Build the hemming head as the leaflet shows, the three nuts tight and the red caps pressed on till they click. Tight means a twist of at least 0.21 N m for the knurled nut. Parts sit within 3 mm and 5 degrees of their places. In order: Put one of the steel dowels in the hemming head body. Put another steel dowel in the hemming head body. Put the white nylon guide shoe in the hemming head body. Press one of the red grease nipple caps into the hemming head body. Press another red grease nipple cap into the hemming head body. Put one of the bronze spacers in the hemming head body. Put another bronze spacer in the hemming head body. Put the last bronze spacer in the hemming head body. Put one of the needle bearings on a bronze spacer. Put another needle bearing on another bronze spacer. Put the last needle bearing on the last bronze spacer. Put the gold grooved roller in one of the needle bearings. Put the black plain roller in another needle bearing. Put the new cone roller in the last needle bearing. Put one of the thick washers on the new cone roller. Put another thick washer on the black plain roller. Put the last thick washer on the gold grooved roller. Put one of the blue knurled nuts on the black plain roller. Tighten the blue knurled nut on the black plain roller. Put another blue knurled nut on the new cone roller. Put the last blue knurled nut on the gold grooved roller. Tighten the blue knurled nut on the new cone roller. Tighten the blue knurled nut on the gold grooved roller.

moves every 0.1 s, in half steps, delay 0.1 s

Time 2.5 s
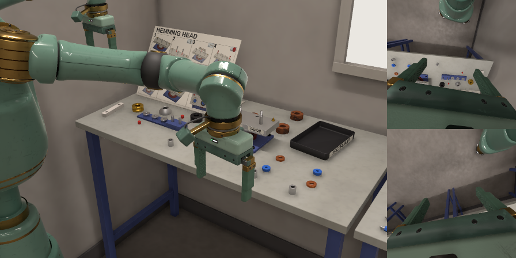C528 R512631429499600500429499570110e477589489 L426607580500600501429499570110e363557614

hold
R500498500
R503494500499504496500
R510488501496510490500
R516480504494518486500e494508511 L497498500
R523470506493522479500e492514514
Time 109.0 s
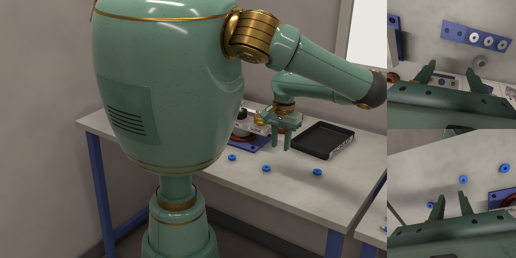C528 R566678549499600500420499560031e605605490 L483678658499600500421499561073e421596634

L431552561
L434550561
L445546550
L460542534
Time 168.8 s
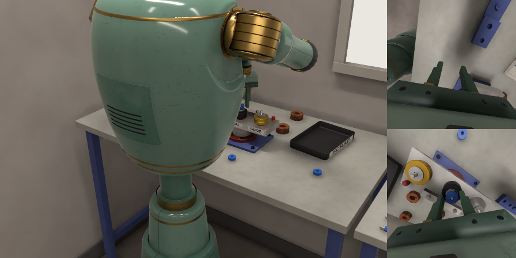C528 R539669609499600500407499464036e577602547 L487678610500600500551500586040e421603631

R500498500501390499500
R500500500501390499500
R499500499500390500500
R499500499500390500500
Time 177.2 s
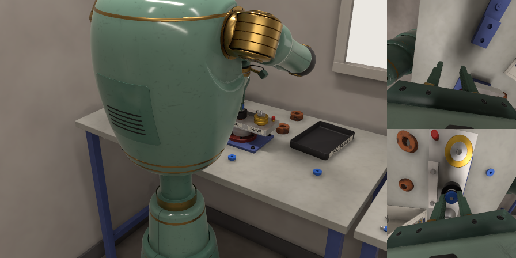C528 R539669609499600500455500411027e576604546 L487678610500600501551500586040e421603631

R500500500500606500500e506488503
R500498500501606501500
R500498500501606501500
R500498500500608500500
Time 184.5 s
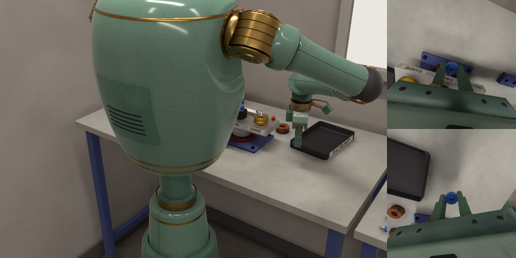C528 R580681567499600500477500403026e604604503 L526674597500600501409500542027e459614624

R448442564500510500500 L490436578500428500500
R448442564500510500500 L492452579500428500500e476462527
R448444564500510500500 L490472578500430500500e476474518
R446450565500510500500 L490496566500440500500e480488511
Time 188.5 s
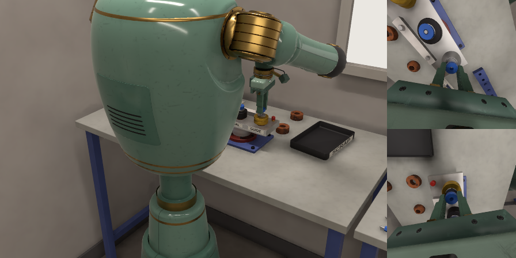C528 R557667595499600500449500414026e593601532 L523666623500600496400500490026e451607631

R499506499 L499506499
R500512497 L499512499501500499515
R500510497 L499510499501500499514
R499504499
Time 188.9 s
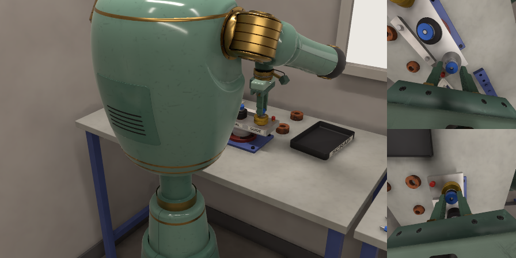C528 R557668595499600500449500414026e592602532 L523668623501600497400501490040e450608630

L500500500
L500500500501500501500
L500502500504500501500
L500502497507500501500
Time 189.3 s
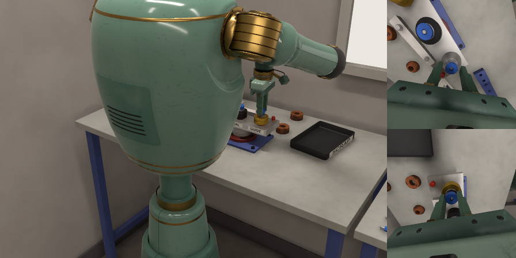C528 R557668595499600500449500414026e592602532 L523668623500600498400500490040e451608630

hold
hold
hold
L500500500500500500460
hold
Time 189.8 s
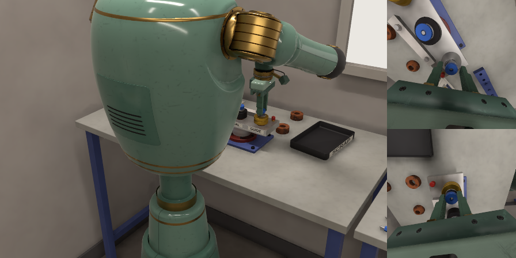C528 R557668595499600500449500414026e592602532 L523668622500600500400500490040e451608630

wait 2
L500500500
L500502500
R499504499500522500500 L500502500500520500500
R499504499500560500500 L500502500500560500500
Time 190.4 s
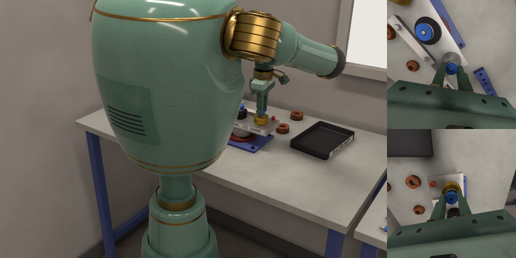C528 R557668595499600500447500415026e592601532 L523668622500600500400500492026e451608630

R499504499500586500500 L500502500500586500500
R500504500500594500500 L500502500500594500500
R500504500500596500500 L500502500500596500500e499512493
R500504500500596500500 L500502500500596500500
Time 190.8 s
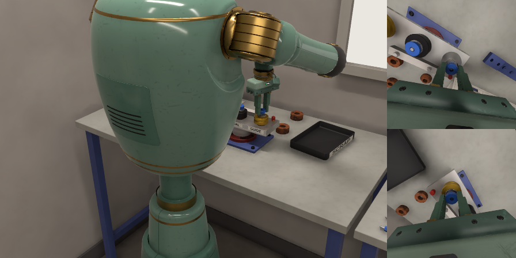C528 R556668595500600500408500462026e593600533 L522668622500600500414499552026e451609629

R500504500500596500500 L500502500500596500500
R500504500500598500500 L500502500500596500500
R500504500500598500500 L501502499500598500500
R503504500500596500500 L501502499500596500500
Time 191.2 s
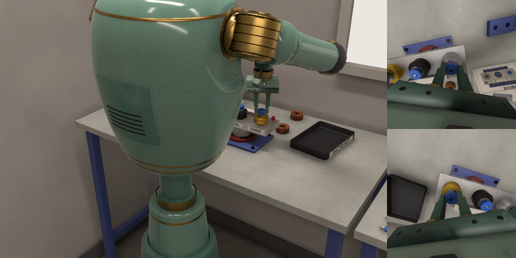C528 R556668595500600500405500532026e593598534 L522668622500600500470499595026e451610629

R503504500500596500500 L501502499500596500500
R503504500500596500500 L501502499500596500500
R503504500501596499500 L501502499500596500500
R503504500501596499500 L501502499500596500500
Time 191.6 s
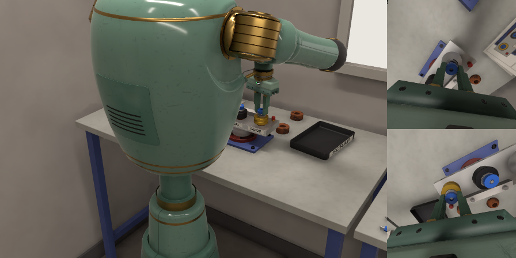C528 R556668595499600500449500586026e593596534 L522668623500600501540500592026e451611628

R503504500500576500500 L501502499500574500500e497510494
R504504499500538500500 L500502497500536500500
hold
hold
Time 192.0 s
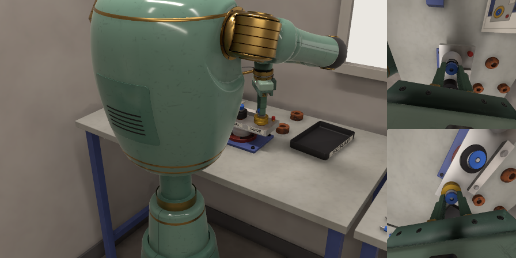C528 R556668595499600500490500600026e593596535 L522668623500600501575500566026e451612628

R504504499500458500514 L500502497500456500514
R504504499500416500510 L500502497500414500510
R501502499500400500500 L500500500500400500500
R499498499500400500500 L501498501500398500500
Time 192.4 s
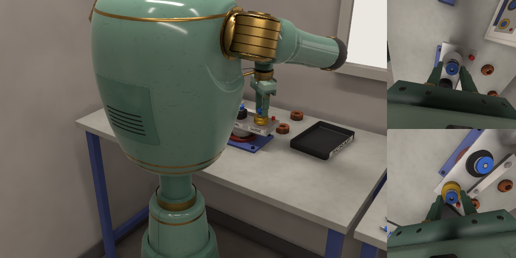C528 R557669595499600500452500588036e593597534 L523669622499600501543500590036e451611628

R497498500500400500500 L500498500500398500500
R500498500500398500500 L499498499500400500500
R500500500500398500500 L499498499500400500500e497500500
R499500499500400500500 L500498500499400499500
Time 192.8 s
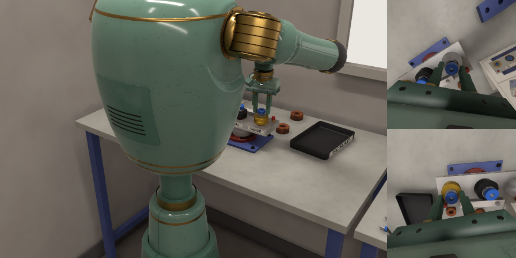C528 R557668595499600500408499539036e593598534 L523669622499600501477499597036e451610629

R499498499500400500500 L501498499499398499500
R500498500501398499500 L499498499500398500500
R500498500500400500500 L499500499500400500500
R499498499500400500500 L500500500500400500500
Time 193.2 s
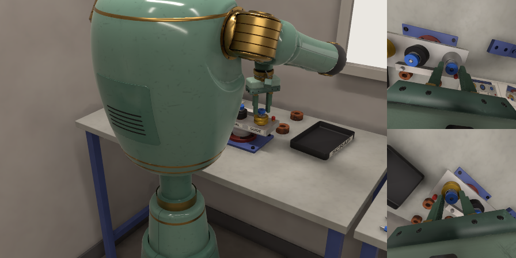C528 R556668595499600500410500456036e593600533 L523668622500600500411500546036e451609629

R499500499500400500500 L500498500500400500500
R500500500500406500464 L500498500500406500464
R500498500500438500500 L499498499500440500500e499502499
R499498499500482500500 L499498499500482500500
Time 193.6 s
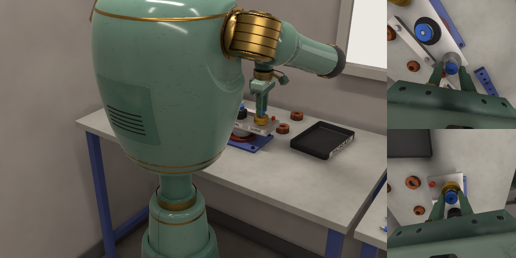C528 R557668595499600500460500408027e592601532 L523668623500600501402500478027e451608630

R499498499501538499500 L499498499500536500500
R499498499501582499500 L499500499500580500500
R499498499500600500500 L499500499500600500500
R500498500500600500500 L499500499500602500500
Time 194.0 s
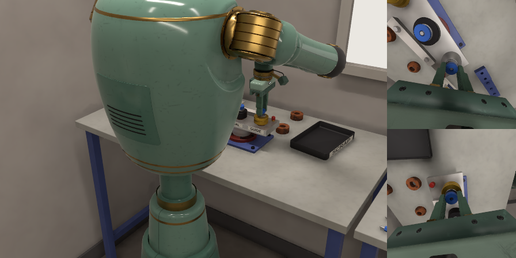C528 R556668595500600500430500428027e592600533 L523668623500600501401500513027e451609629

R500498500500600500500 L499500499500602500500
R500498500500602500500 L499498499500602500500
R500498500500602500500 L499498499500602500500e500510494
R500498500500602500500 L499498499500602500500
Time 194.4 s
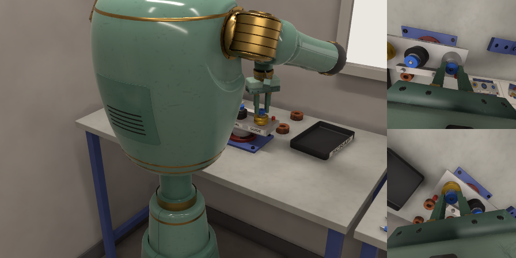C528 R556668595499600500400499497027e593599534 L523668623500600500438500579027e451610629

R500498500501602499500 L499498499500602500500
R500498500501602499500 L499500499500602500500
R500498500500602500500 L499500499500600500500
R501498499500602500500 L499500499500600500500
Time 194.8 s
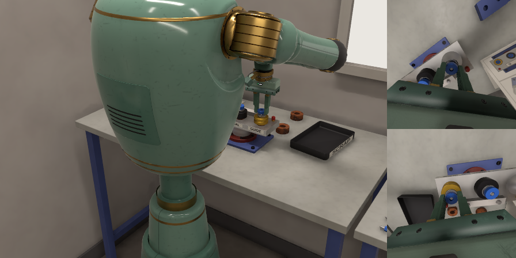C528 R556669595500600500426500567027e593597534 L523668623500600500510500599027e451611628

R501498499501602499500 L499500499500602500500
R501498499501594499500 L499500499500596500500
R501498499500558500500 L499500499500560500500
R501498499500520500500
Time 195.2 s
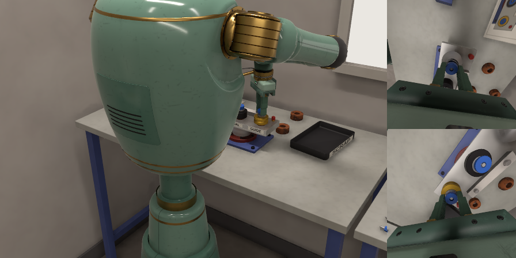C528 R556669595499600500487500599027e593595535 L523668623500600500572500569027e451611628

hold
hold
R501498499500458500515 L499498499500458500514e500504497
R501498499500416500509 L499498499500416500510
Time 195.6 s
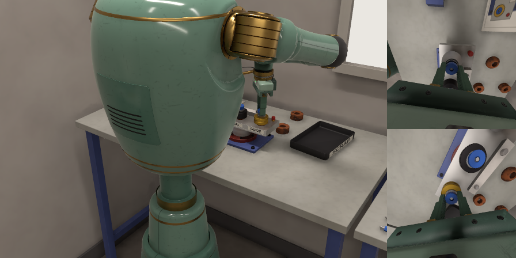C528 R556669595499600500487500599027e593595535 L523668623500600500572500569032e451611628

R501498499501398499500 L501500499501400499500
R500500500500398500500 L500500500500398500500
R499500499500400500500 L500498500500400500500
R499500499500400500500 L500498500500400500500
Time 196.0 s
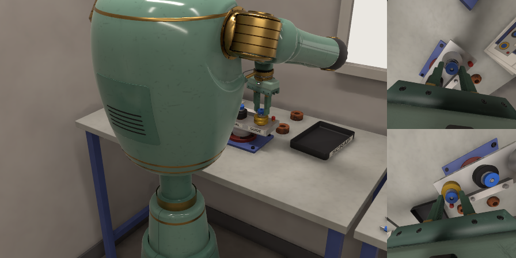C528 R557668595499600500423499564036e593597534 L523668622500600500506500600037e451610628

R499500499500398500500 L499500499500398500500
R500500500500398500500 L499500499500398500500
R500500500500398500500 L500498500500400500500
R500498500500400500500 L500498500500400500500e500500500
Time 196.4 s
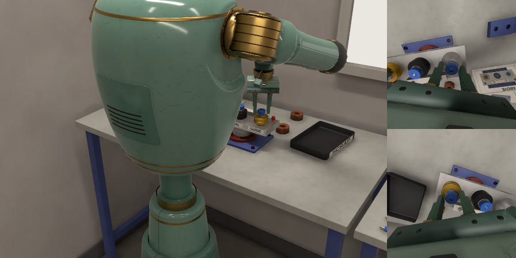C528 R556668595499600500400499492036e593599533 L523668622500600501435499576037e451609629

R499498499501400499500 L500500500499400499500
R500500497500400497500 L500500497499400499500
R500500500499400499500 L499498499500398500500
R500500500500406500464 L500498500500404500464
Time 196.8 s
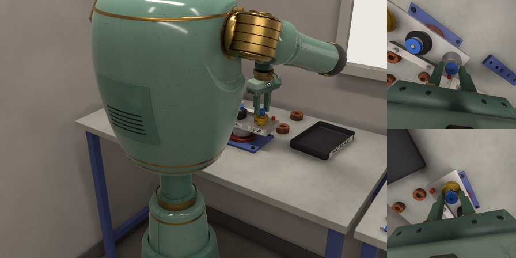C528 R557668595500600500433500426036e592600533 L523668622500600501401500511037e451608630

R499500499500438500500 L500500500500440500500
R500500497500482500500 L499500499500484500500
R501500499500538500500e500504497 L499498499500538500500
R501500499500580500500 L500498500500580500500
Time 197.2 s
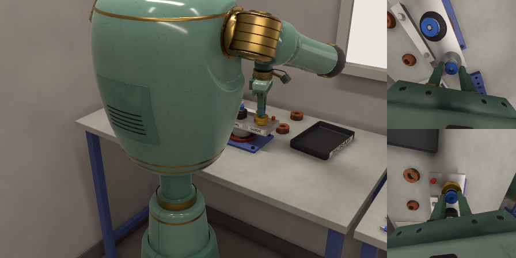C528 R556668595499600500459500409027e592601532 L523668622500600501402500479037e451608630

R501500499500598500500 L500500500500598500500
R501500499500602500500 L499500499500600500500
R501500499500604500500 L499500499500602500500e500510494
R501500499500602500500 L499500499501602501500
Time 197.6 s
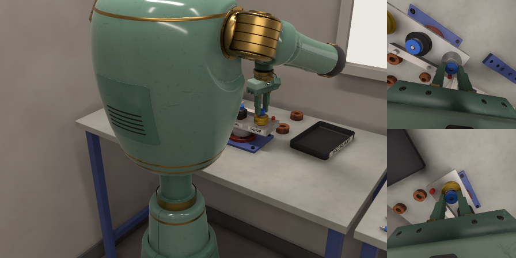C528 R556668595499600500409499459027e593600533 L523668623500600500413500549027e451609629

R501500499500602500500 L499500499500602500500
R501500499500602500500 L499500499500602500500
R501500499500604500500 L499500499501602501500
R501500499500604500500 L499500499501602501500
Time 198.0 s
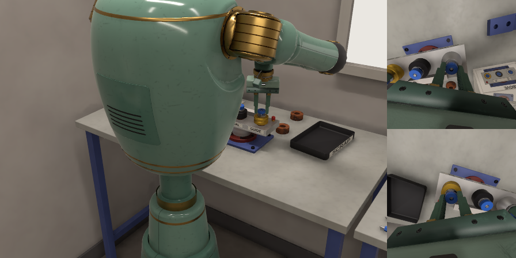C528 R556668595499600500406499534027e593598534 L523668623500600500472500596027e451610629

R501500499500602500500 L499500499500602500500
R501500499500602500500 L499500499500602500500e500510494
R501500499500602500500 L499500499501602501500
R501500499500596500500 L499500499503594500500
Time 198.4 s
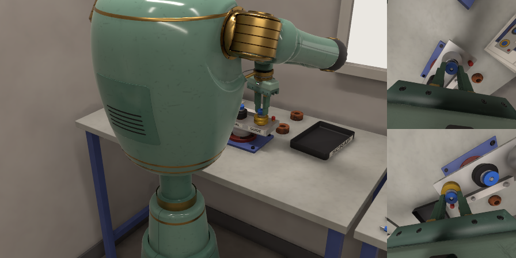C528 R556669595499600500448499585027e593597534 L523668622500600500538500593027e451611628

R501500499500560500500 L499500499500558500500
R501500499500522500500 L499500499500522500500
hold
hold
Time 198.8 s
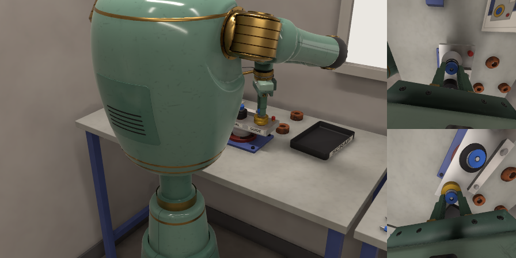C528 R556669595499600500491500600027e593595535 L523668623500600500575500566027e451612628

R501500499500454500514 L499500499500452500514
R501500499500408500509 L499500499500406500509
R499498499500390500500 L499500499500392500500
R499498499500390500500 L500498500500390500500
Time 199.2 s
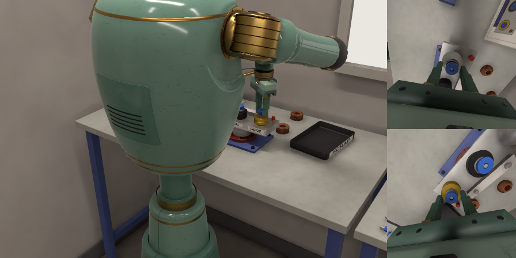C528 R557669595499600500449499586036e593597534 L522669622500600500539500592036e451611628

R499500499500390500500 L500498500500390500500e503500500
R500500500500390500500 L501498499500390500500
R500500500500390500500 L501500499500390500500
R500500500500390500500 L500498500500390500500
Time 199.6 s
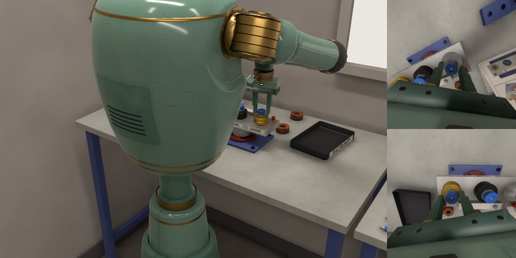C528 R557669595499600500402499520036e593599533 L523668622500600501458499591036e451610629

R499498499501390499500 L499498499499390499500
R499498499501390499500 L499498499499390499500
R500500500500390500500 L500500500500392500500
R500500500500398500464 L500500500500398500464
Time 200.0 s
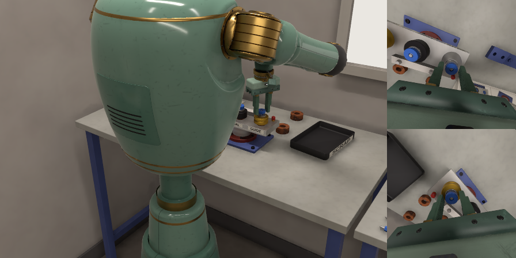C528 R556668595499600501419500442036e593600533 L522668622500600501405500531036e451608630

R500500500500434500500 L500500500500434500500e499502499
R499500499499482499500 L499498499500482500500
R499500499500540497500 L499498499500540500500
R499500499500588500500 L499498499500586500500
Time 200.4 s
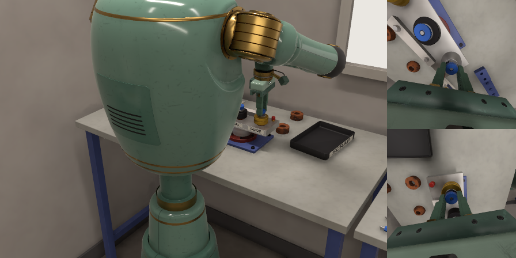C528 R556669595500600500443500418027e592601533 L523669622500600501400500497027e451609629

R500500500501608501500 L500498500500608500500
R500500500500610500500 L500498500500612500500
R500500500500610500500 L500498500500610500500
R500500500500610500500 L499498499500610500500e500508494
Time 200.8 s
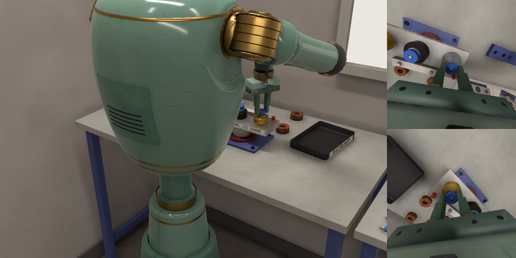C528 R556669595500600500401500483027e593599533 L523669622500600501428500570027e451609629

R500500500500612500500 L499498499500610500500
R500500500501612499500 L499498499500612500500
R500500500501610499500 L499498499500612500500
R501500499500610500500 L499498499500610500500
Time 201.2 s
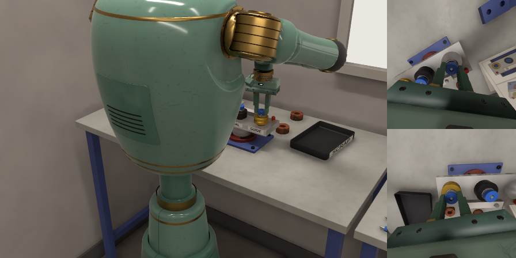C528 R556669595500600500421500562027e593597534 L523669623500600500504500600027e451611628

R501500499500612500500 L499498499500610500500
R501500499500604500500e501496501 L499498499500602500500
R501498499501564499500 L499498499500564500500
R501498499501522499500 L499498499500524500500
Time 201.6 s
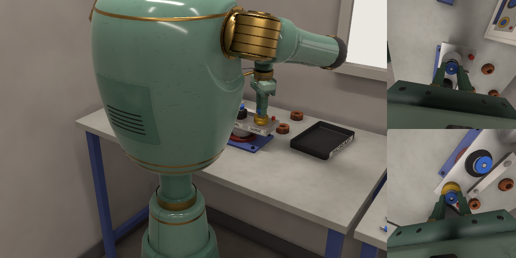C528 R556669595499600500487500599027e593596535 L523669623500600500572500570027e451611628

hold
R501498499500500500500
hold
hold
R501498499500454500514 L499498499500454500515
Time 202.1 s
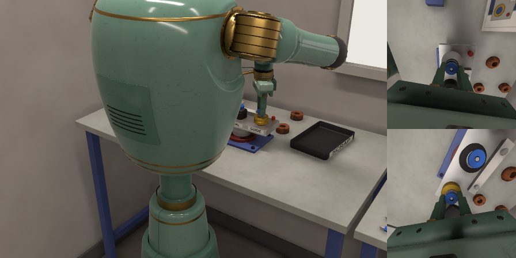C528 R556669595499600500491500600027e593595535 L523669623500600500575500566027e451611628

R501498499500406500509 L499498499500408500509e501502499
R501500499500390500500 L499498499501390501500
R499500499500390500500 L500498497500390500500
R499500499500390500500 L501498499500390500500
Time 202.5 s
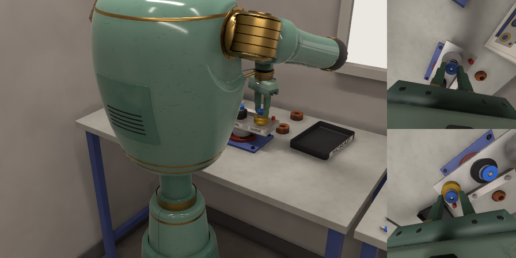C528 R557669595499600500433499574036e593597534 L523669622500600501519500598031e451611628

R499498499500390500500 L500500500500390500500
R500500500500390500500 L500500500500390500500
R500500500500390500500 L499500499500390500500
R499498499501390499500 L499498499500390500500e499500501
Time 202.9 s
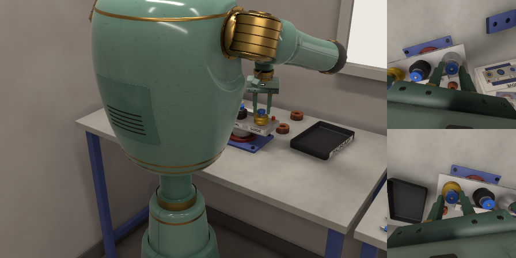C528 R557669595499600500400499500036e593599533 L523669622500600501441499581036e451609629

R499498499501390499500 L499498499500390500500
R500500500500390500500 L500500500500390500500
R500500500500396500464 L500500500500398500464
R499500499500434500500 L500498500499434499500
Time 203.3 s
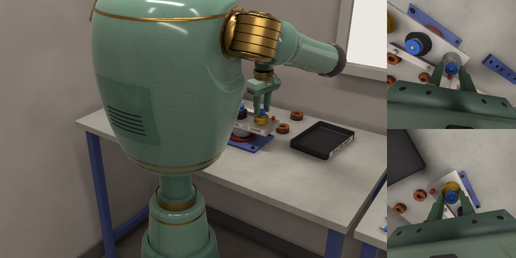C528 R556669595499600500432500427036e592601532 L523669623499600501401499511033e451609630

R499500499499482499500 L499498499499482499500
R499500499499540499500 L499498499500540500500
R499500499500588500500 L499498499500588500500
R500500500500608500500 L499498499500608500500
